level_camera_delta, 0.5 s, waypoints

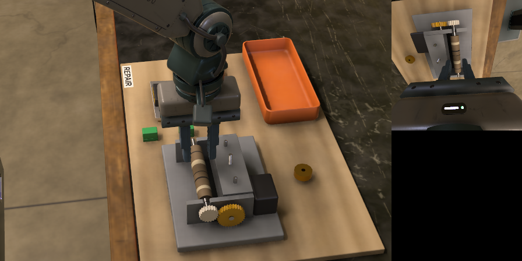R 2 676 698, 1 100 0, -99 1 -15, 27. Base. Camera 784, 0 67 74, 100 0 0

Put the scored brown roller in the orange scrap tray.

R501539496500500500500 B500500500
